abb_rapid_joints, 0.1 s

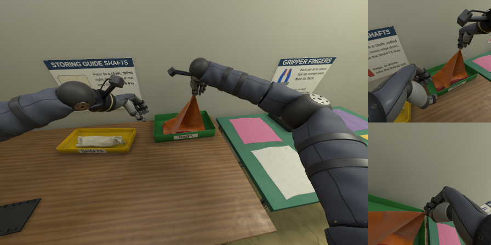R joints 99 20 -84 76 47 -77 68, 725 -89 1109, 29 -3 -96, 94 -18 29, 0, tips 13 42 124, 22 51 126, 4 49 125, -13 47 122, -28 49 110. L joints 101 59 -87 116 72 -53 76, 558 137 1097, 13 -50 -86, -99 -1 -14, 34, tips 15 -22 124, 21 -71 125, 4 -71 125, -12 -72 122, -28 -74 109. Torso joints 654. Base. Head -3 38. Camera 137 -4 1379, 79 -4 -62, -5 -100 0
T_ROB_R: MoveAbsJ [99.1,20.5,-84.4,75.7,47.4,-77.0,68.2], vmax, fine, tool0;
T_ROB_R: g_MoveTo 0.0;
T_ROB_R: Set_thumb [12.8,42.1,124.4];
T_ROB_R: Set_index [21.8,50.7,125.8];
T_ROB_R: Set_middle [4.0,48.6,124.9];
T_ROB_R: Set_ring [-12.6,46.6,121.8];
T_ROB_R: Set_little [-27.7,49.1,109.6];
T_ROB_L: MoveAbsJ [101.3,58.7,-87.1,116.4,71.7,-53.2,75.5], vmax, fine, tool0;
T_ROB_L: g_MoveTo 34.1;
T_ROB_L: Set_thumb [14.9,-22.0,124.0];
T_ROB_L: Set_index [21.1,-70.9,125.1];
T_ROB_L: Set_middle [4.2,-71.3,125.0];
T_ROB_L: Set_ring [-12.4,-72.1,121.6];
T_ROB_L: Set_little [-27.8,-73.9,109.4];
Set_torso [654.4];
Set_base [0.0,0.0,0.0];
Set_head [-3.0,37.9];

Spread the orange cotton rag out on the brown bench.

T_ROB_R: MoveAbsJ [101.1,20.8,-82.7,76.2,47.0,-76.5,66.1], vmax, fine, tool0;
T_ROB_R: Set_thumb [16.4,57.0,118.8];
T_ROB_R: Set_index [20.3,41.0,122.2];
T_ROB_R: Set_middle [4.4,45.1,123.1];
T_ROB_R: Set_ring [-12.6,47.3,121.7];
T_ROB_R: Set_little [-27.8,49.8,109.5];
T_ROB_L: g_MoveTo 33.8;
T_ROB_L: Set_thumb [15.0,-21.9,124.0];
T_ROB_L: Set_index [21.1,-70.7,125.1];
T_ROB_L: Set_middle [4.1,-71.9,125.0];
T_ROB_L: Set_ring [-12.5,-72.7,121.6];
T_ROB_L: Set_little [-27.8,-74.5,109.4];
